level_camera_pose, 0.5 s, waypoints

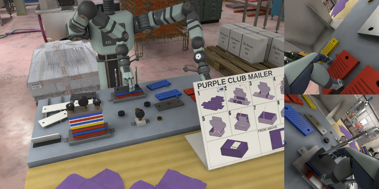R -89 592 1124, -1 100 -1, 26 -1 -97, 56, tips 12 4 105, 20 73 105, 5 73 105, -8 36 47. L 300 634 1080, 0 100 1, -30 -1 95, 52, tips 13 -6 105, 20 -70 105, 6 -71 105, -8 -34 49. Base. Camera 648, -2 49 87, 100 4 0
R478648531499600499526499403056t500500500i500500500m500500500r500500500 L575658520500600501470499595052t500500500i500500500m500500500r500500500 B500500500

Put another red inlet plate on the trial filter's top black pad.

R478648531500600499526499403058t500499500i500501500m500501500 L572647520500600501479499598038t501482499i499509499m500508499r500499499
